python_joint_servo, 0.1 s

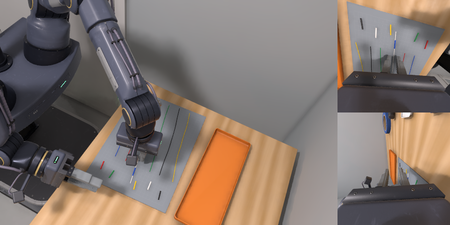R joints -27 37 -51 134 -34 -62 106, 512 -227 97, 92 21 -34, -33 -8 -94, 27. L joints -36 66 -13 58 -6 67 134, 552 -79 37, 0 0 -100, -98 -20 0, 14. Torso joints 437. Camera 727 -436 818, -17 56 -81, 89 44 11
right.servo_j([-0.468, 0.644, -0.886, 2.336, -0.595, -1.078, 1.852])
right.gripper.move(0.027)
left.servo_j([-0.637, 1.147, -0.230, 1.009, -0.099, 1.176, 2.340])
left.gripper.move(0.014)
torso.move(0.437)

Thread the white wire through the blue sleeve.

left.servo_j([-0.643, 1.075, -0.237, 1.033, -0.101, 1.224, 2.324])
left.gripper.move(0.033)
